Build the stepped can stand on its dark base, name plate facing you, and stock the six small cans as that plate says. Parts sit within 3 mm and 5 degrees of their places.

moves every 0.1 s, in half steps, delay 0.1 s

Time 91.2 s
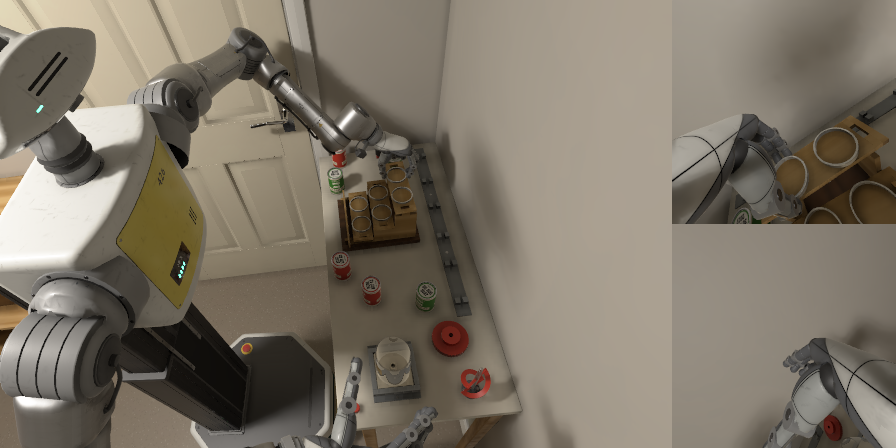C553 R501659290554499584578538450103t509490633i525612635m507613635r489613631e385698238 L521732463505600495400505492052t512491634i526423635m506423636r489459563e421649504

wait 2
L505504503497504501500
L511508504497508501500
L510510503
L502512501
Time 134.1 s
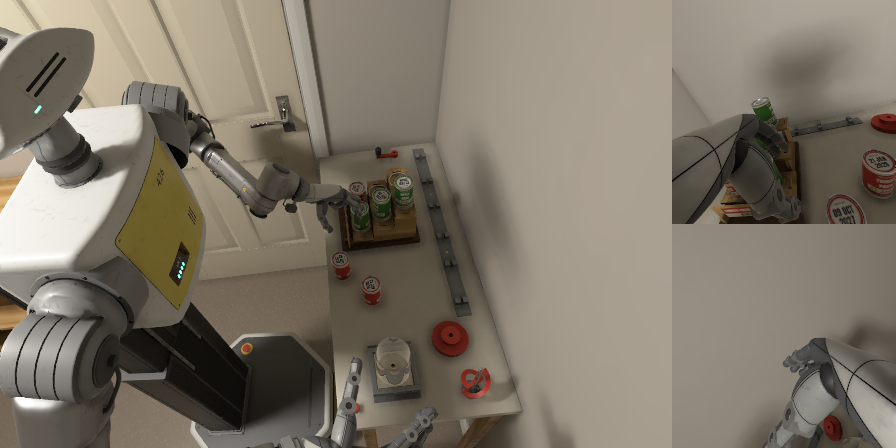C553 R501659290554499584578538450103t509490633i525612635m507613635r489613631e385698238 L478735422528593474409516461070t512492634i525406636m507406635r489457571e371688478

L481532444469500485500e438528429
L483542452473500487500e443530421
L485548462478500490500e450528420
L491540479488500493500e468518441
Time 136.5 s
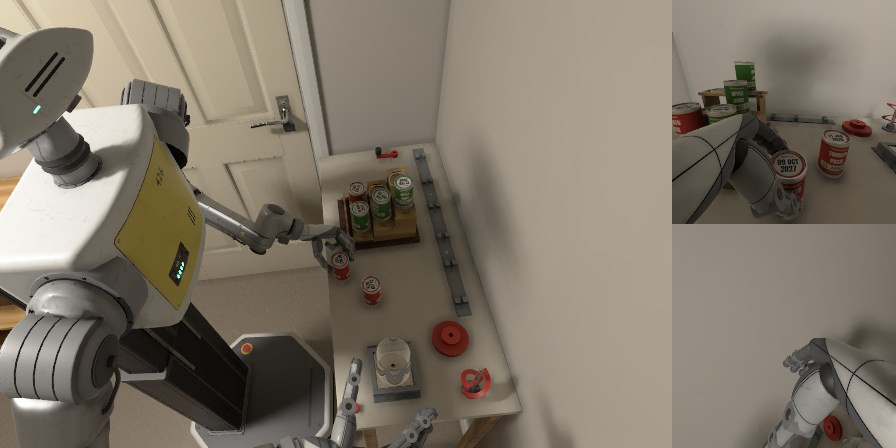C553 R501659289554499584578538450103t509490633i525612635m507613635r489613631e385698238 L474759407539578451412516456050t512487634i526420636m507421636r489457571e354700447

L499492502t502477497i499511498m500511497
L500482500t501478497i499511498r500500497
L498470499t502476496i499512498m499511497r500500497
L497460501t502476496r500500497e504486534
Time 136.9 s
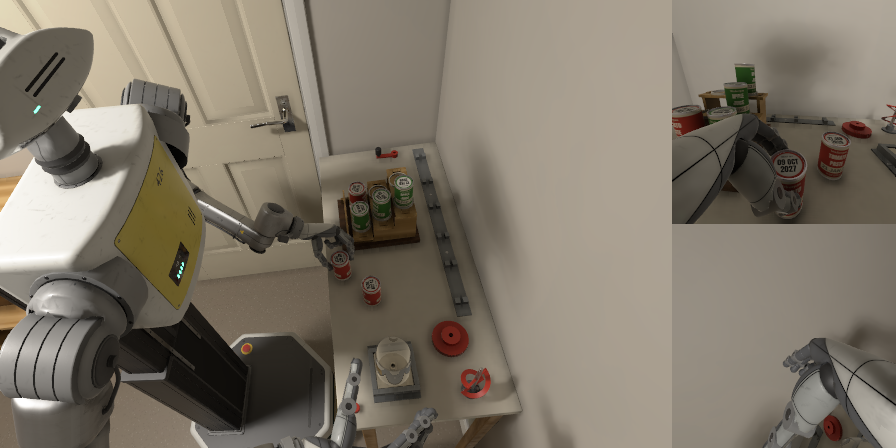C553 R501659290554499584578538450103t509490633i525612635m507613635r489613631e385698238 L474757407539578451412516456047t513485634i526422635m507423635r489457568e354700449

L497452501t502476496r500500497e506482542
L499446502t502476496r500499497e508482543
L499440502t501476496r500499497e509482542
L501434503t501476496r500499497e512480545
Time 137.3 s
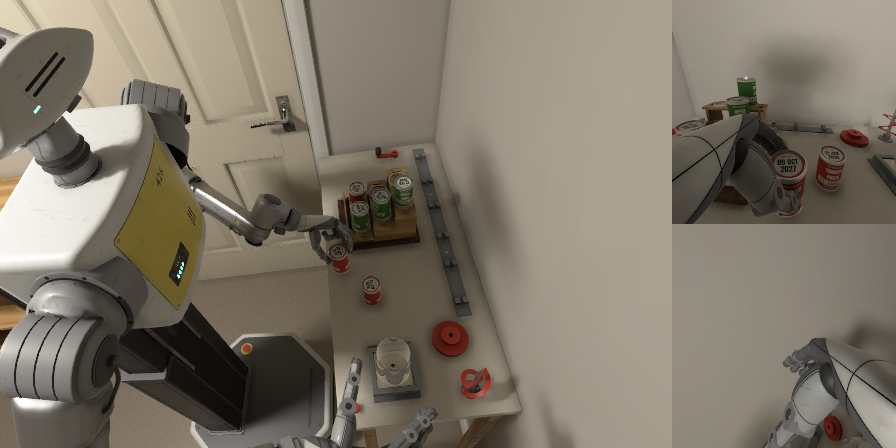C553 R501659290554499584578538450103t509490633i525612635m507613635r489613631e385698238 L474746407539578451412516456047t513485634i526422636m506423635r489456564e355696456

L507422513498498499500t501476496e518474554
L513410530498496499500t501476496r500499498e527468563
L524412552500494500500t501476496e533464568
L536422568500492500500t501476496r499498499e537462569
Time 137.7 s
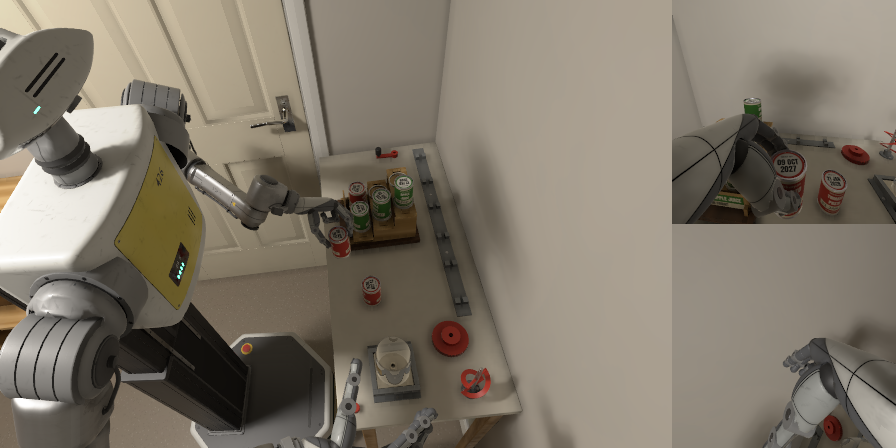C553 R501659289554499584578538450103t509490633i525612635m507613635r489613631e385699238 L477728413540578452413516454047t513485634i526422636m506423635r489455561e360689471

L542432581500490500500t501476496e539458565
L546442587500488500500t501476496e537454561
L546448590500488500500t501476496e534454555
L546454590500486500500t501476496e532452550
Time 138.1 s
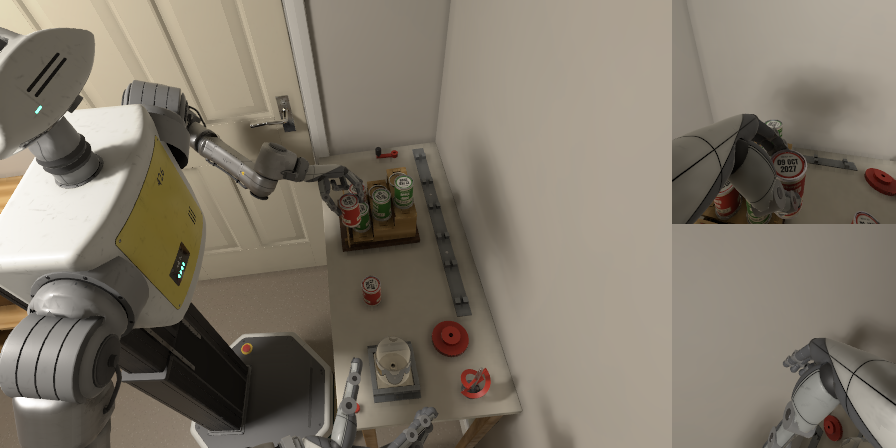C553 R501659290554499584578538450103t509490633i525612635m507613635r489613631e386699237 L486716429543578454416515448047t513485634i526422636m506423635r488453560e367682482

L547460592500486500500t501476496e530454544
L548464595501486498500t501476496m500510497e529456539
L550476596501486498500t501476496e528464532
L547492592500486500500t501476496
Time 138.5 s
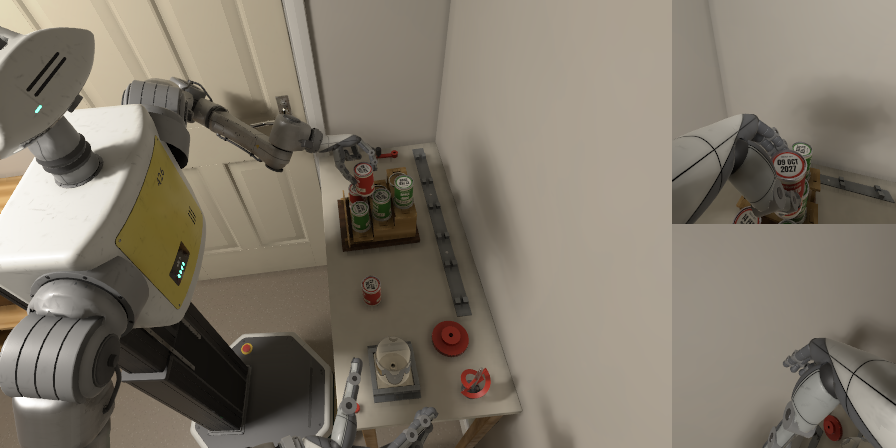C553 R501659290554499584578538450103t509490633i525612635m507613635r489613631e385698238 L497709449547578458421515440047t513485634i526422636m507423635r488453560e373671492

L539524579500488500500t501476496
L526554556500492500500t501476496
L511566529t501476496
L501560507503498499500t501476496e498544471
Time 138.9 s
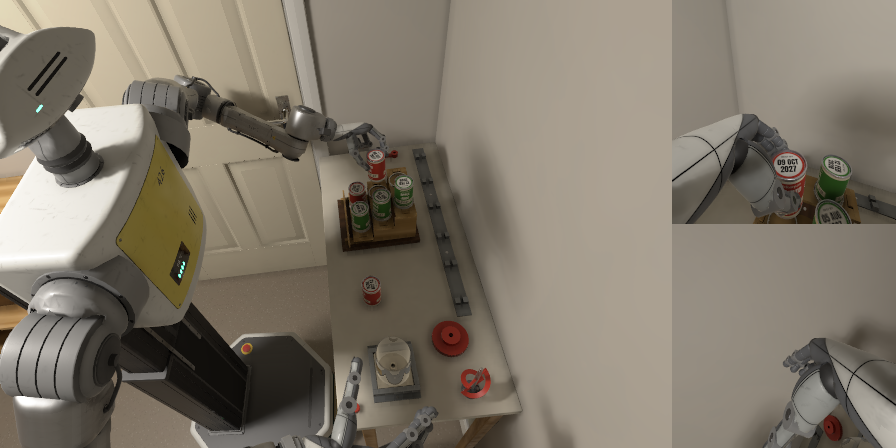C553 R501659290554499584578538450103t509490633i525612635m507613635r489613631e385698238 L505716464549578460425514435047t513485634i526422636m507423635r488453560e377671494

L496552498t501476496e498540471
L497548496500498500500t501476496e497536473
L498542499t500476495e497530476
L497534501t500476495e499524481
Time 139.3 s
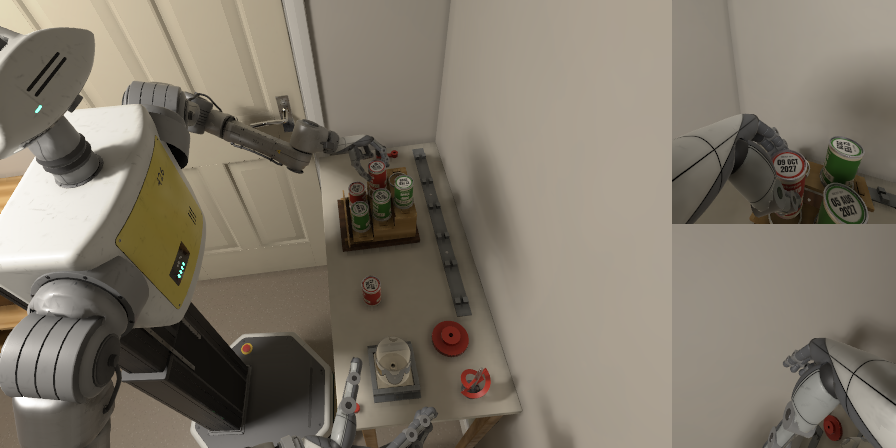C553 R501659290554499584578538450103t509490633i525612635m507613635r489613631e385698237 L505727464549578461426514434047t513485634i526422636m507423635r488453560e377679488

L496520500t500476496e498514487
L496508498t500476496e499508493
L498502499t500476496e501502498
Lt500476496e502500501
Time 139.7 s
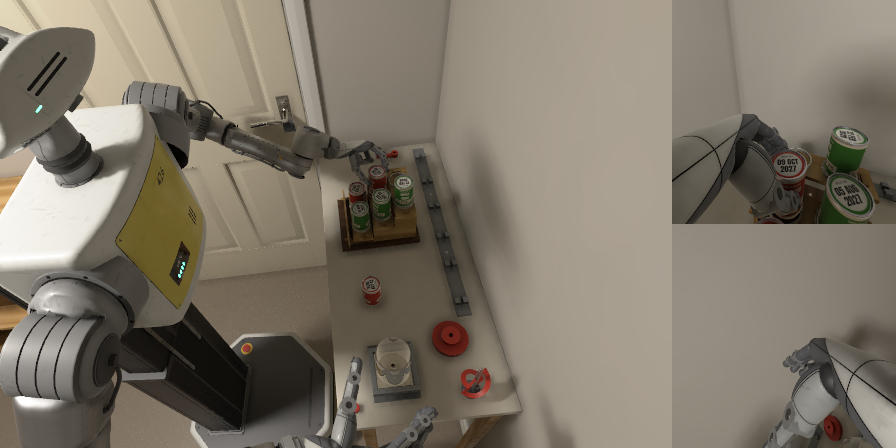C553 R501659290554499584578538450103t509490633i525612635m507613635r489613631e385698237 L505731464549578461426514434047t513485634i526422636m507423635r488453560e376683485

Lt500476496
Lt500476496
Lt500476496
L498500499502500501500t500476496
L498504499504500502500t500476496
L498508499t500476496
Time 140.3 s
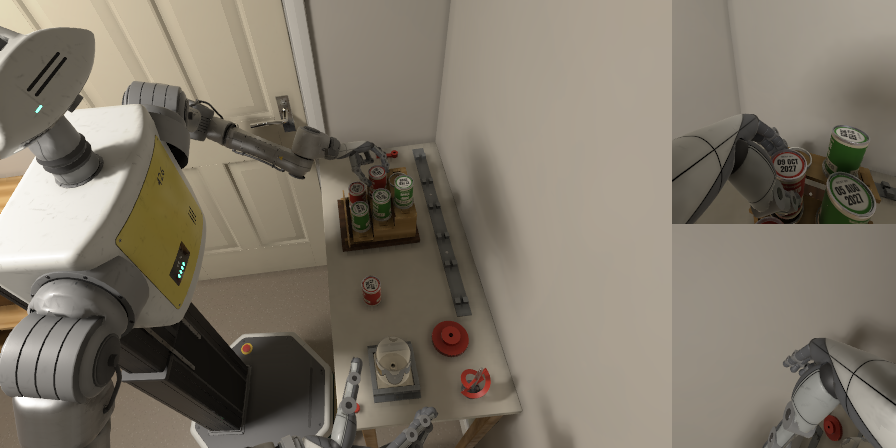C553 R501659290554499584578538450103t509490633i525612635m507613635r489613631e385698238 L505732464549578462426514434047t513485634i526422636m507423635r488453560e377683485

L498512499t500476496
L498512499t500476496
L498512499t500476496
L498508499t500476496
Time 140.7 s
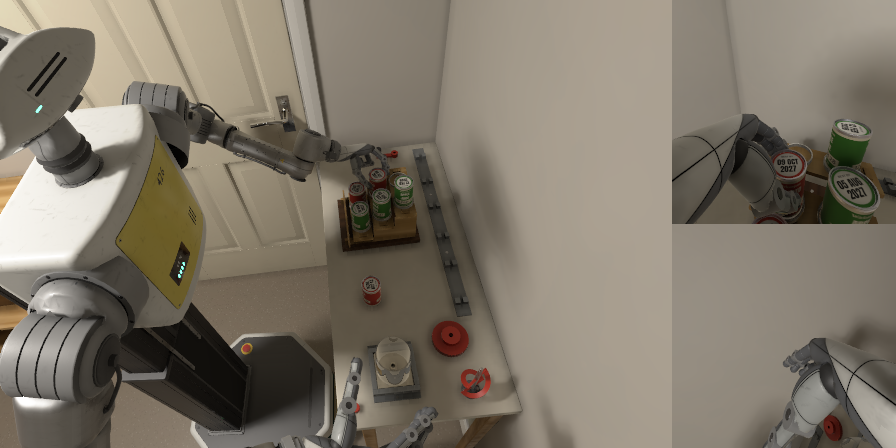C553 R501659290554499584578538450103t509490633i525612635m507613635r489613631e385698238 L505735464549579462426514435047t513485634i526422636m507423635r488453560e377684484

Lt500476496
Lt500476496
Lt500476496
Lt500482497i499509498m500508498
Lt500494500i499503500m500503500
L498498499t500501500i500499500m500499500
hold
L498496499i500499500m500499500
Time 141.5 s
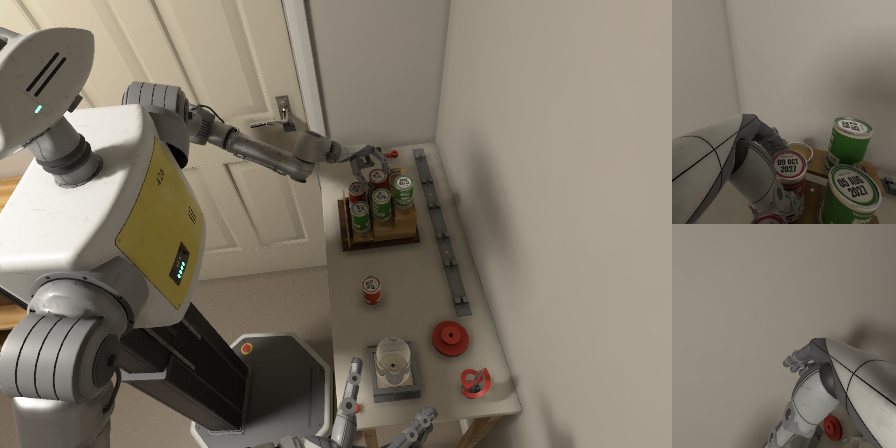C553 R501659290554499584578538450103t509490633i525612635m507613635r489613631e385698238 L505736464548579462426514435050t512487634i526420636m507421635r488453560e377685483

Lt500501500i500499500m500499500
Lt500502500i500497500m500497500
L498490499t499505500i500492500m500491500r500501503
L498482499t499507500i500489500m500488500r501503507
L498472499i500490500m500489500r501503507
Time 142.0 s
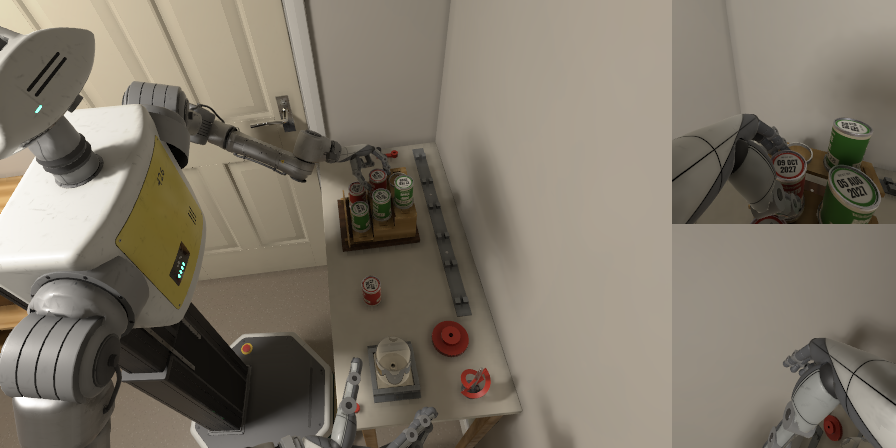C553 R501659290554499584578538450103t509490633i525612635m507613635r489613631e385698238 L505734464549579462426514435060t512491634i526415636m507415636r489454562e377684484

L498468499t500502500r500502507
L498462499t500499500e503472524
L496456495t500497500r500500503
L493446471
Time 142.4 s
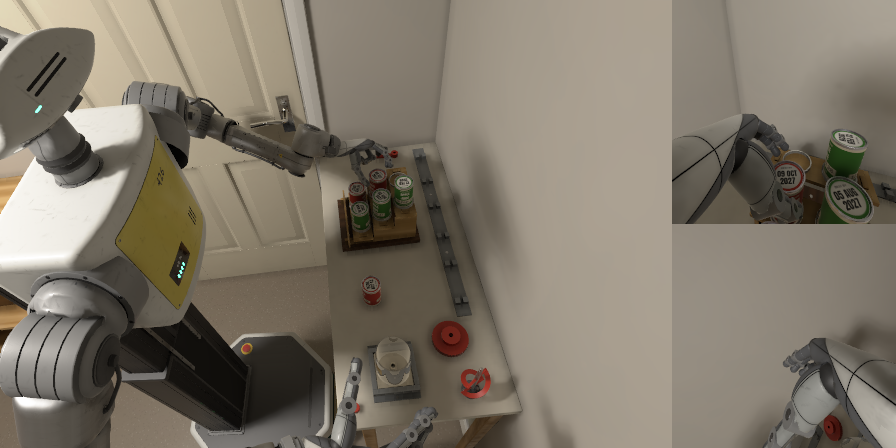C553 R501659290554499584578538450103t509490633i525612635m507613635r489613631e385698238 L505727464549579462426514434071t511494634i526407636m507406636r489457570e377679488

L492444441
L488464414501500498500e509522484
L485488396e509548464
L483506390499502497500e508562448
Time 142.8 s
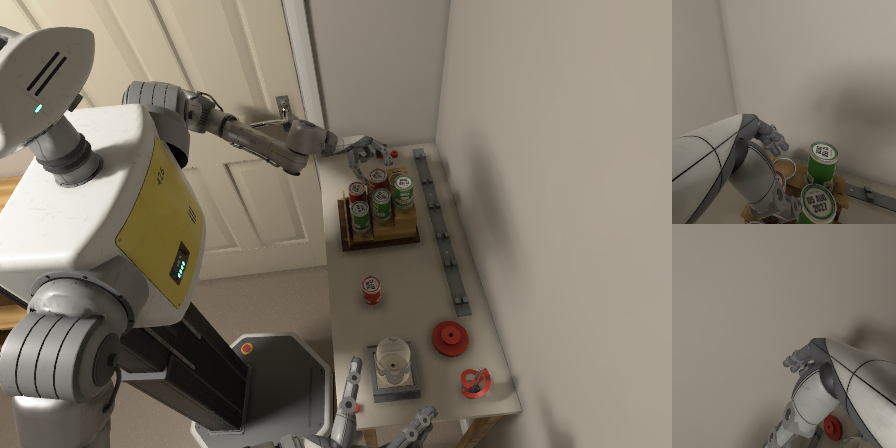C553 R501659290554499584578538450103t509490633i525612635m507613635r489613631e385698238 L504719453549579463426515434069t512492634i526407636m507406635r489456571e378680488

L484516388e507568438
L485520391e507568429
L484524393498500499500e506564423
L484528393e502560421
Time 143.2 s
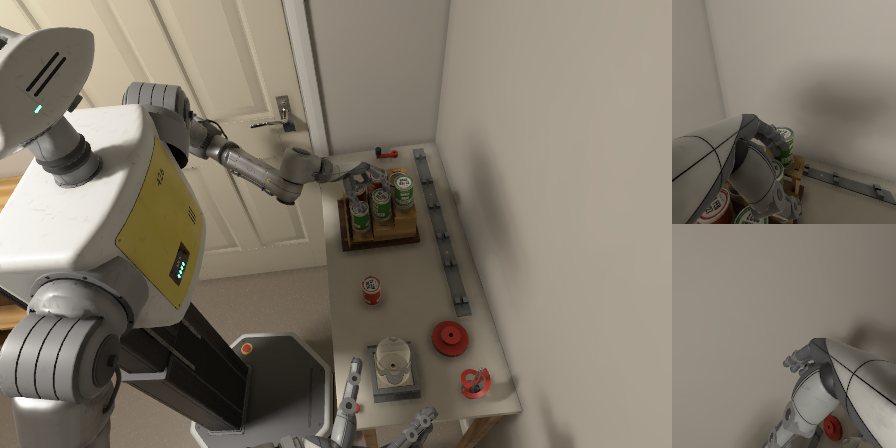C553 R501659290554499584578538450103t509490633i525612635m507613635r489613631e385698238 L500722427550578463426516435069t512492634i526407636m507406635r489456571e380697470

L484532393499500497500e500556418
L485536396e498548417
L484540397496502498500e496542416
L485546403e494534419
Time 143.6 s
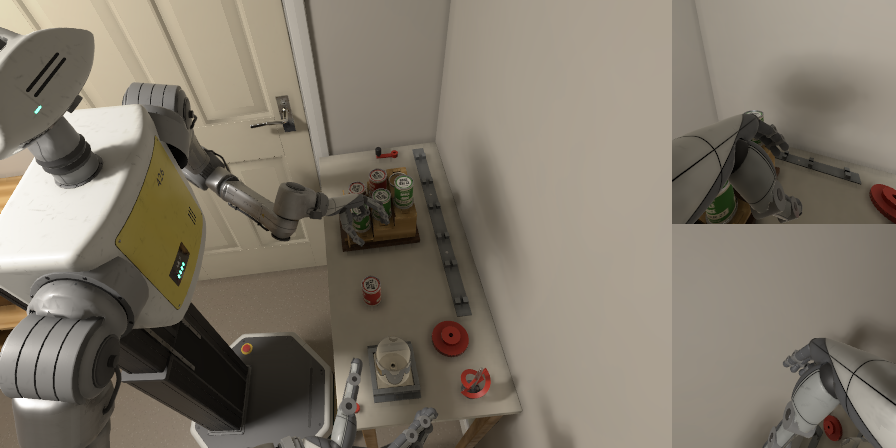C553 R501659290554499584578538450103t509490633i525612635m507613635r489613631e385698238 L497729405551577463427517434069t512492634i526407636m507406635r489456571e380708452

L486556410e493528425
L489564430e493518439
L490568451e494512458
L494552478e495504479
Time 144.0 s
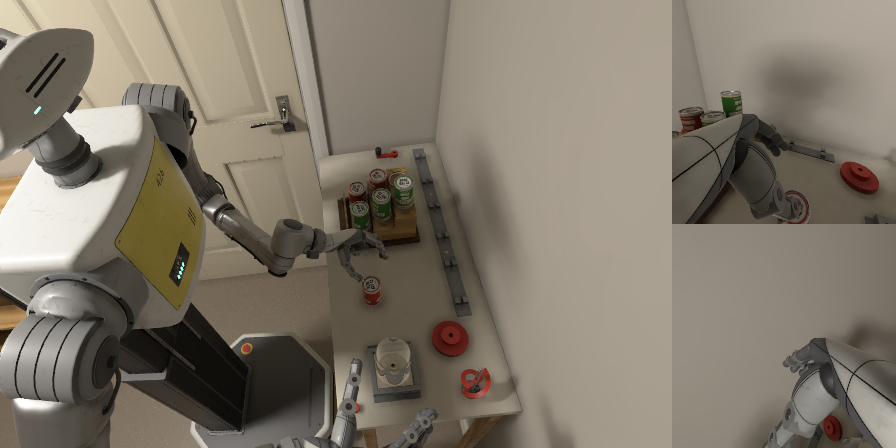C553 R501659289554499584578538450103t509490633i525612635m507613635r489613631e385698238 L495740388551577462426517434069t512492634i526407636m507406635r489456571e379712440

L496532495e497502494
L498516504e497500501
L497508505e499500502
Le499500502
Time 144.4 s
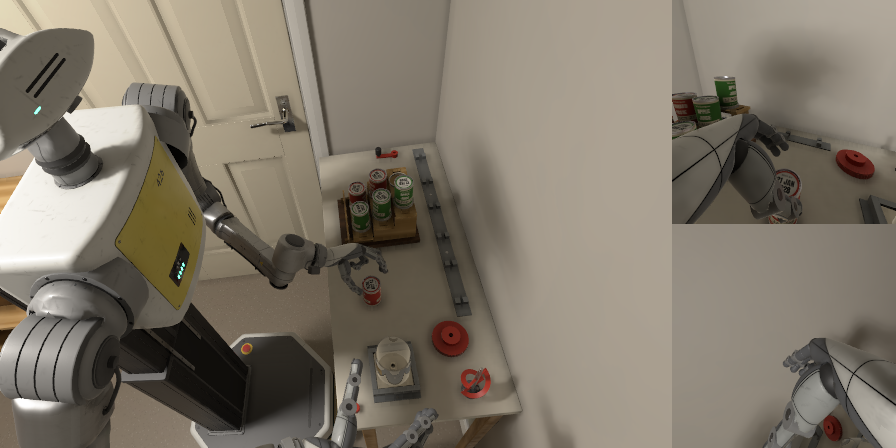C553 R501659289554499584578538450103t509490633i525612635m507613635r489613631e385698238 L495748385551577461426516435069t512492634i526407636m507406635r489456571e378713437

hold
hold
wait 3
L498500504
hold
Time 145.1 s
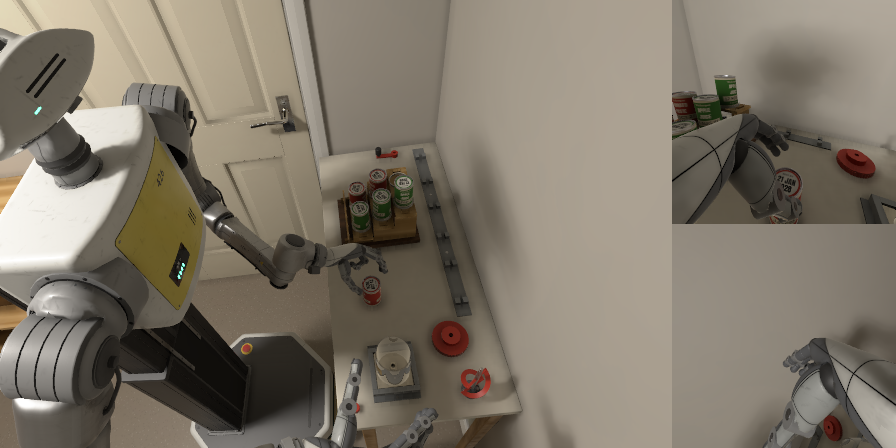C553 R501659289554499584578538450103t509490633i525612635m507613635r489613631e385699237 L495749385551577461426516435069t512492634i526407636m507406635r489456571e378713437

hold
hold
L497514501499500497500t500499500i499501500m500502500
L497528501t501495500i499504500m500505500
L496536503
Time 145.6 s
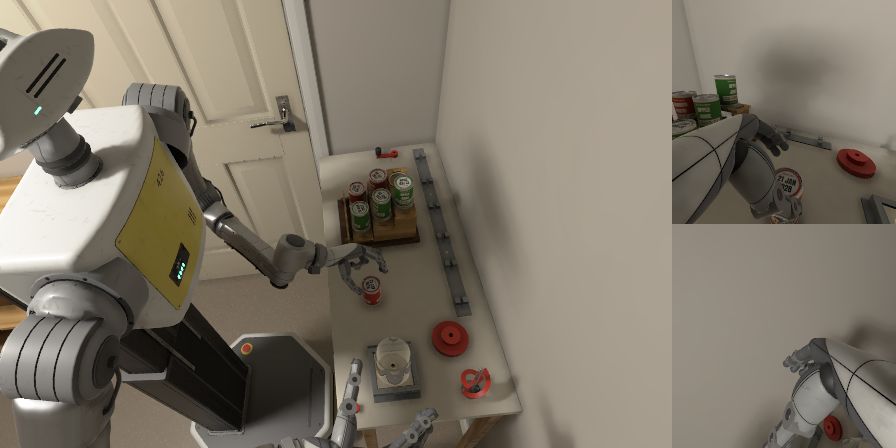C553 R501659289554499584578538450103t509490633i525612635m507613635r489613631e385699237 L495750385551576461426516435069t512492634i526407636m507407636r489456571e378713437

L498536504t501496500i500504500m500505500e503500499
L499530502t501496500i500504500m500505500e506500501
L499518502t501496500i500504500m500505500
Lt500501500i500505500m500505500
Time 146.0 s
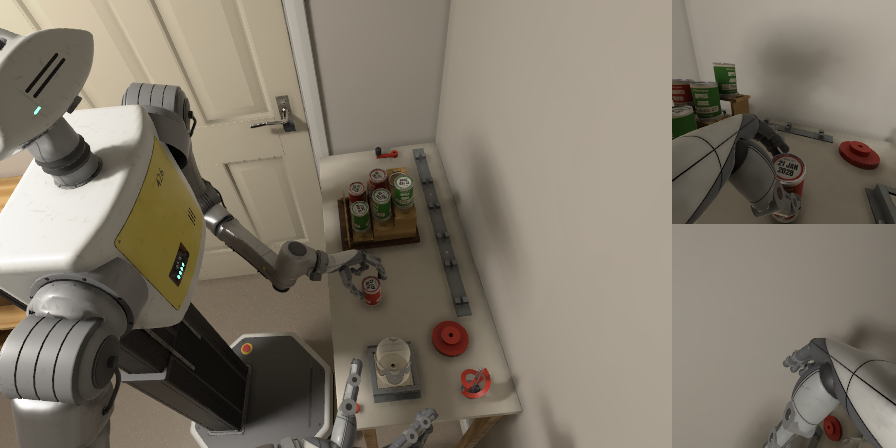C553 R501659289554499584578538450103t509490633i525612635m507613635r489613631e385698238 L495758385552576461426517434056t513486634i525413636m507414636r489456571e378713436

Li500505500m500506500
Li500505500m500505500
Li500506500m500501500
L497500501i500506500
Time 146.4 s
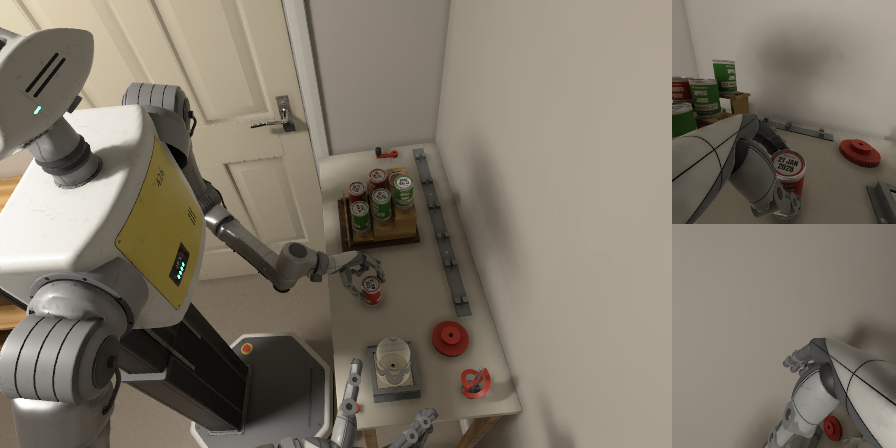C553 R501659289554499584578538450103t509490633i525612635m507613635r489613631e385698238 L495758386552576461426517434052t512487634i525419636m507420636r489456571e378713436

Lt500498500i500502499m500501499
Lt501489500i500504499m500506499r500500499
L497498501t501480498i499508498m500509498r500500497
L498490504t502477496i499511498m500511497
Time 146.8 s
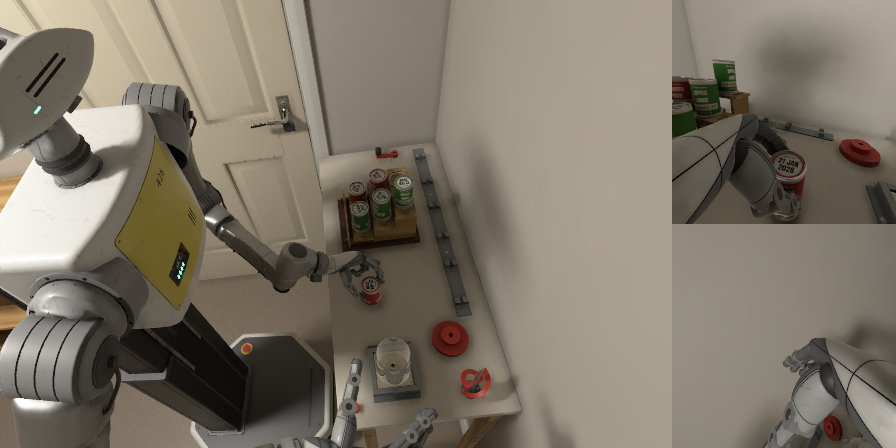C553 R501659289554499584578538450103t509490633i525612635m507613635r489613631e385698238 L495759385552576461426517435050t512487634i526420635m507421635r489456571e378713436

L498482504t501478497i499512498r500500497
L499470502t501477496i499513497m499512496r500500497
L497462501t501477496r500500497
L497450501t501477496i498512498m499511497r500500497
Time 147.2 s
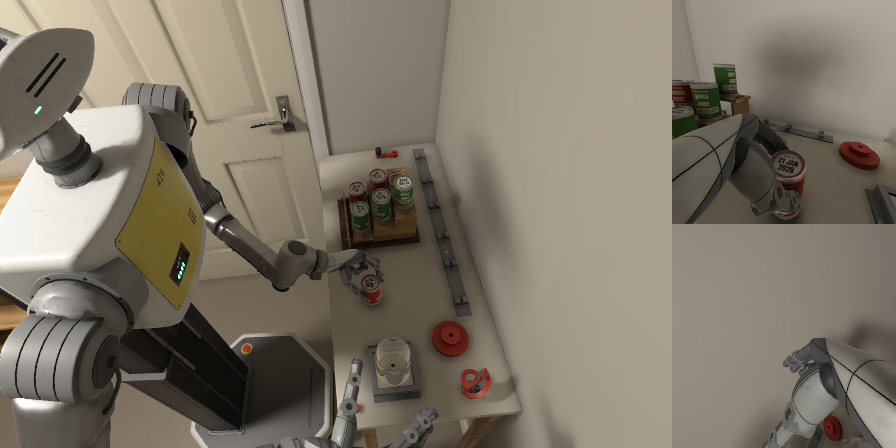C553 R501659289554499584578538450103t509490633i525612635m507613635r489613631e385698238 L495754386552576461426517435047t513485634i526422635m507422635r489456566e377713437

L497444501t502476496r500499497e502498508
L499440502t501476496r500499497e506498510
L500434504t501476496r500499497e509500509
L504422518t501476496r500499498e511498517
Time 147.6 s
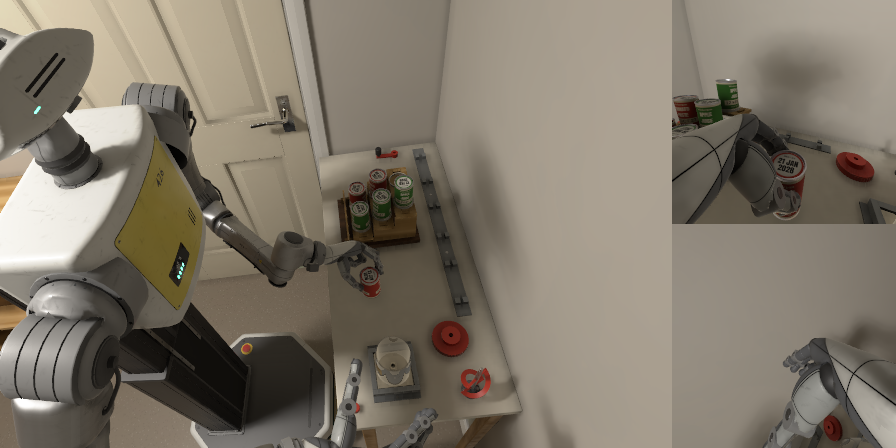C553 R501659289554499584578538450103t509490633i525612635m507613635r489613631e385698238 L495744386552576461426517435047t513485634i525422636m506422635r489456563e378712438

L508410534t501476496e519496529
L516410554t501476496r500498499e526490544
L521418569t501476496m500511497e531486556
L525426583t501476496e531480568
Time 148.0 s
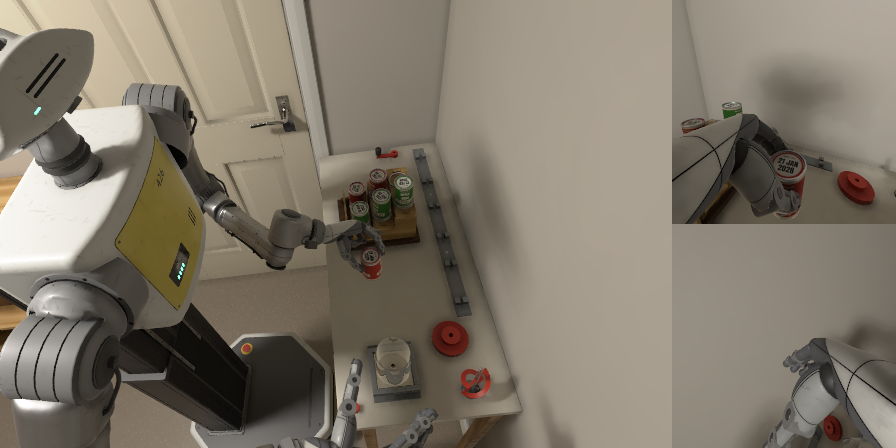C553 R501659289554499584578538450103t509490633i525612635m507613635r489613631e385698238 L497727392552576461426516435047t513485634i525422636m506422635r489454561e381712444

L527432588t501476496e531474572
L526436590t501476496e529466575
L527440592500498500500t501476496e528460577
L528442593t501476496e524454580
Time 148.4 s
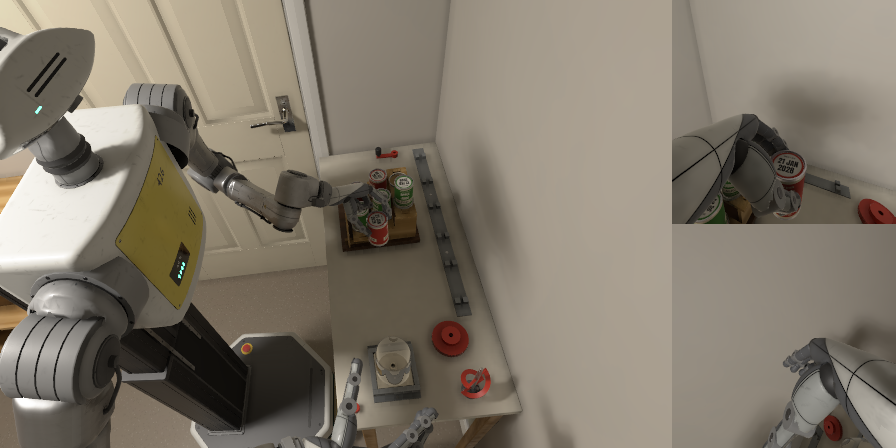C553 R501659290554499584578538450103t509490633i525612635m507613635r489613631e385698238 L503713410551576460426516435047t513485634i525422636m507422635r489453560e388706459

L527444595t501476496e521448578
L529446596t501476496e516442575
L529448596500500500500t500476496e512438573
L528454598t500476496e508434568
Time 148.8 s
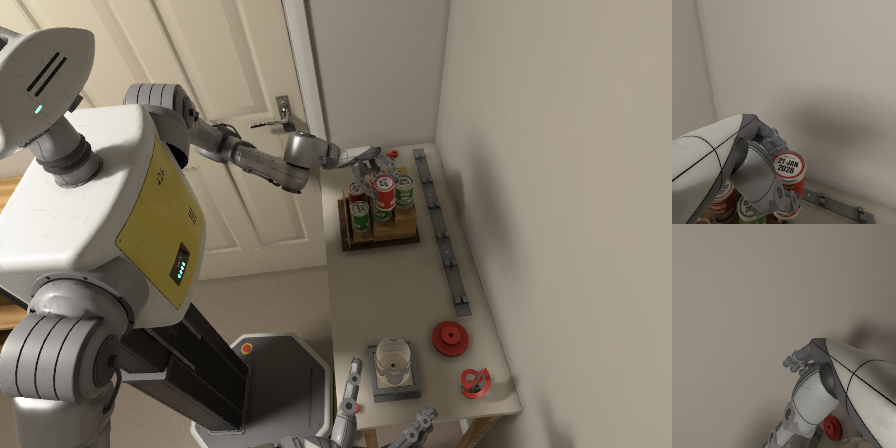C553 R501659290554499584578538450103t509490633i525612635m507613635r489613631e385698238 L509702430551576460426516434047t513485634i525422636m507423635r489453560e392695476

L530458599t500476496e504434564
L531464602t500476496e501434556
L529478601500498500500t500476496e498442545
L525508587t500476496e494466524
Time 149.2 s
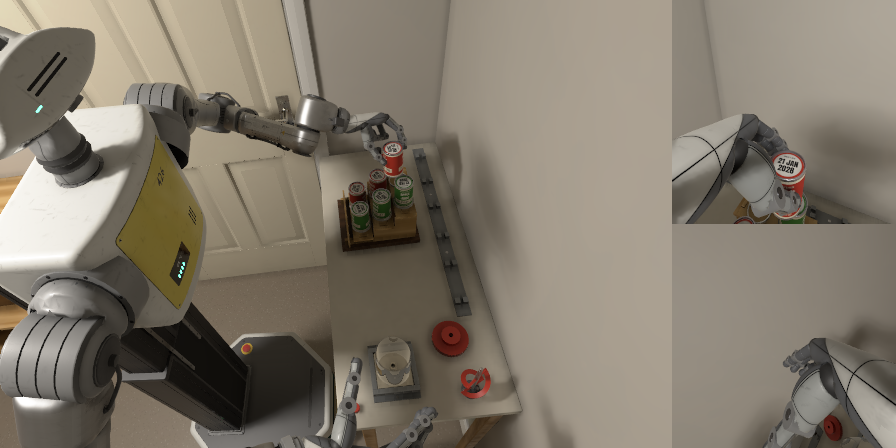C553 R501659290554499584578538450103t509490633i525612635m507613635r489613631e385698238 L516693451551576460426515435047t513485634i525422636m507423635r489453560e393680490

L518538567t500476496e492494502
L509556537t500476496e490520485
L501562510t500476496e491536475
L496560498t500476496e491540470
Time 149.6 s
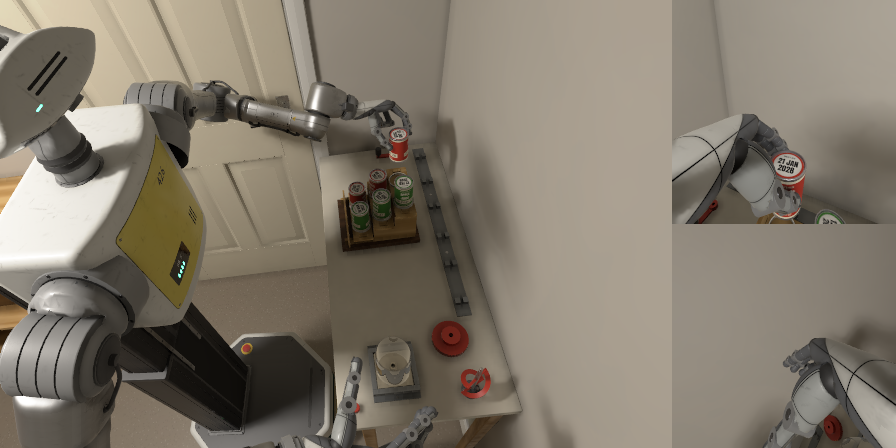C553 R501659290554499584578538450103t509490633i525612635m507613635r489613631e385698238 L521701466551576460426515434047t513485634i525422636m507423635r489453560e391679491

L496556495t500476496e493536471
L496552498t500476496
L496548498t500476496
L498540499t499476496
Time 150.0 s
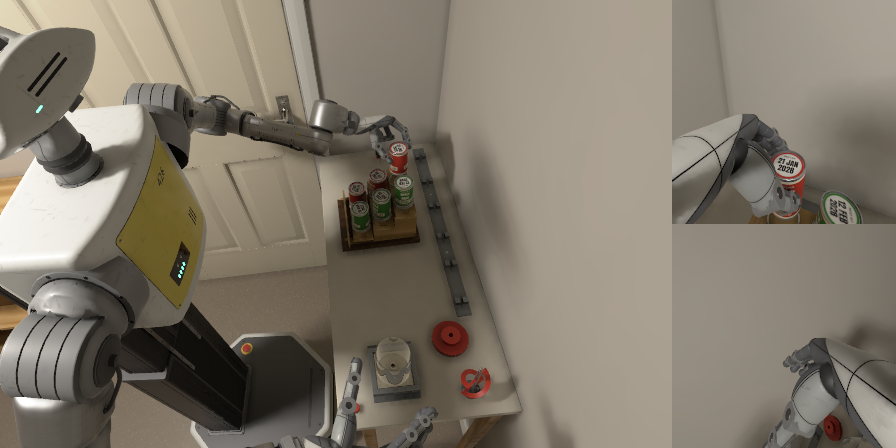C553 R501659290554499584578538450103t509490633i525612635m507613635r489613631e385698237 L521712465551576460426515434047t513485634i525422636m507423635r489453560e390684487

L498532499t499476496
L496518498t499476496
L496508500t499476496
Lt499476496
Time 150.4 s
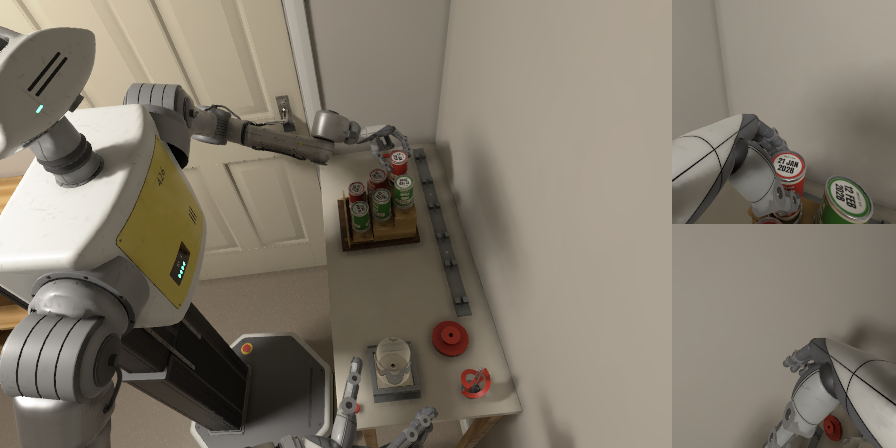C553 R501659290554499584578538450103t509490633i525612635m507613635r489613631e385698237 L521720465551576460426515434047t513485634i525422636m507423635r489453560e389688483

L498498499t499476496
Lt499476496
Lt499476496
Lt499476496
Lt499476496
L496496498t499476496
L497496496t499476496
Lt499476496i499511498
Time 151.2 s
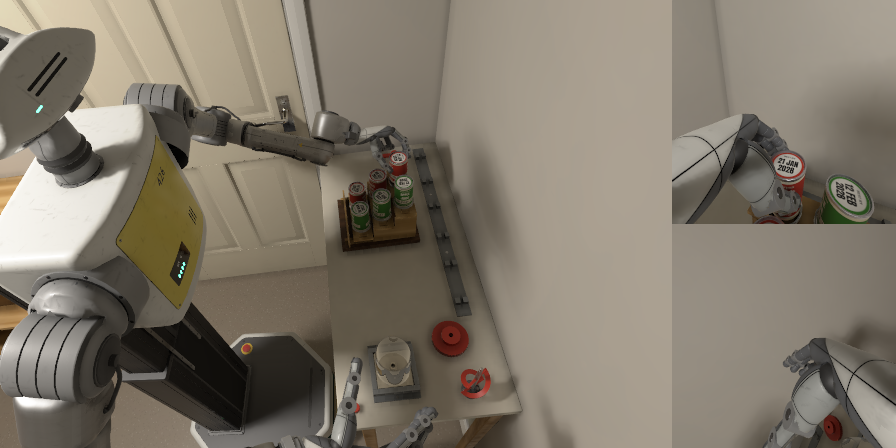C553 R501659290554499584578538450103t509490633i525612635m507613635r489613631e385698238 L521720465551576460426515434047t513485634i525422636m507423635r489453560e389688483

Lt498476496
Lt498476496
Lt498476496
L498498499t498476496
L500502500501500503500t498476496
L501508498503500504500t498476496
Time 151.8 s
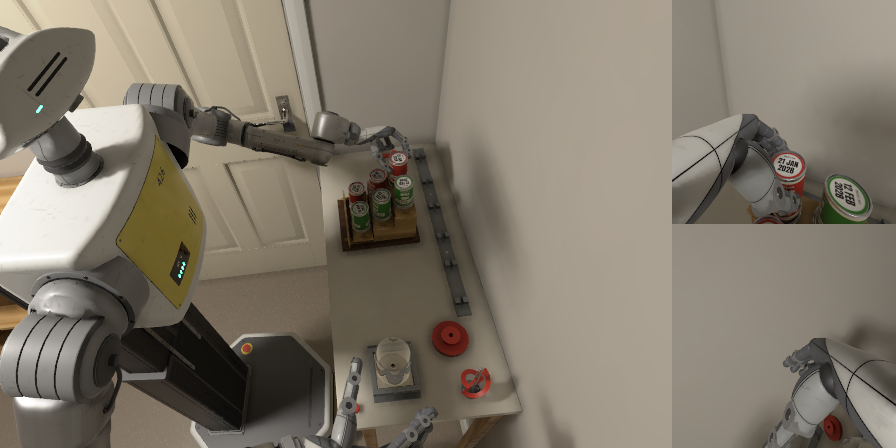C553 R501659290554499584578538450103t509490633i525612635m507613635r489613631e385698238 L521720465551576460426515434047t513485634i526422636m507423635r489453560e389689482

L500510500t498476496
L500512500t498476496
L498512499t498476496
L498508499t498476496
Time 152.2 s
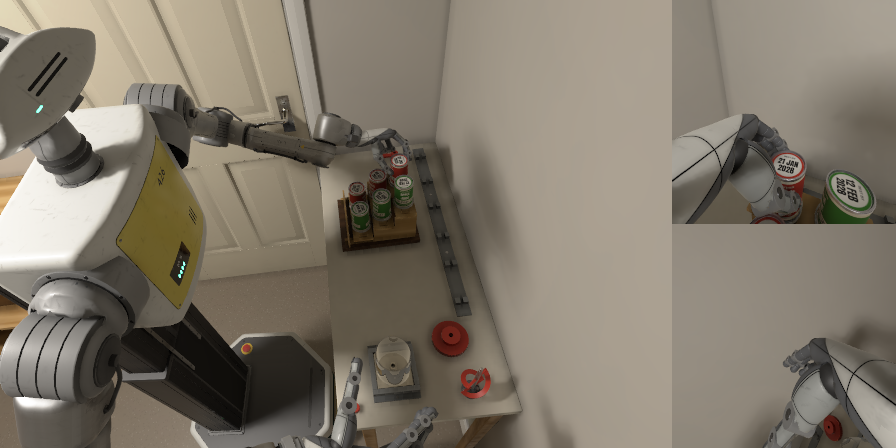C553 R501659290554499584578538450103t509490633i525612635m507613635r489613631e385698238 L521723465550577461426514434047t513485634i526422636m507423635r489453560e390689482

L497502501t498476496
Lt498476496
Lt498476496
Lt498476496
Lt499488498i499506499m500506498
L498498499t500499500i500500501m500501500
Lt500501500i500499500m500499500
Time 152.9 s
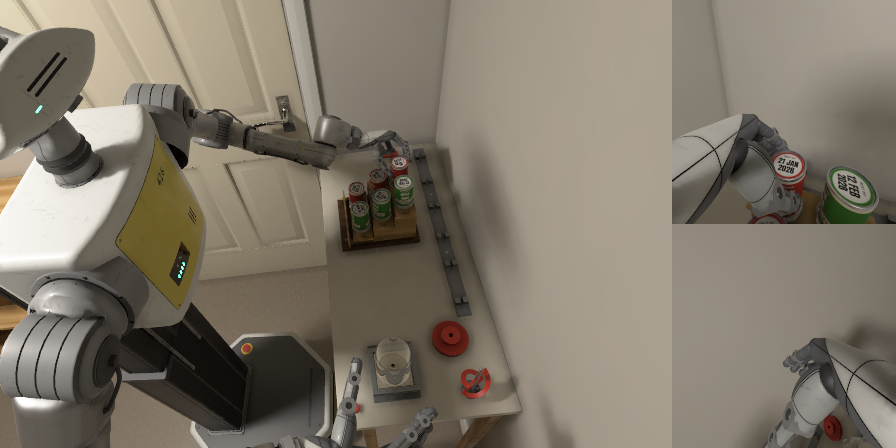C553 R501659290554499584578538450103t509490633i525612635m507613635r489613631e385698238 L521724465550577461426514434050t512488634i526421636m507422635r489453560e390690481

L498496499
Lt500499500i500499499m500499500
L498496499t500501500i500499500m500499500
L498492499t499504500i500494500m500494500
L498484499t499507500i500489500m500489500r500502505
L498472499t499507500i500488500m500487500
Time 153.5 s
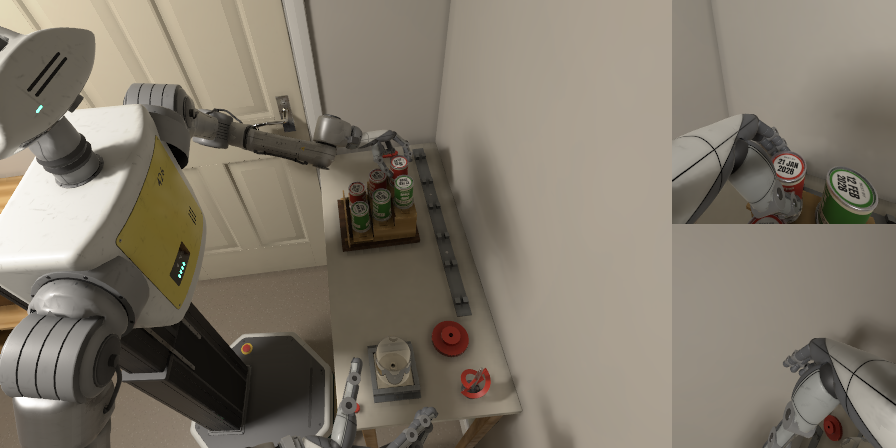C553 R501659290554499584578538450103t509490633i525612635m507613635r489613631e385698238 L521724465550577461426514434054t512489634i526418636m507419635r489453560e390690481

L496456498t499508500i500488500m500488500r500501506e504474525
L491442504t499508500i500489500m500489500r500501506
L483432511m500492500r500501505
L471432520t500501500r500501504
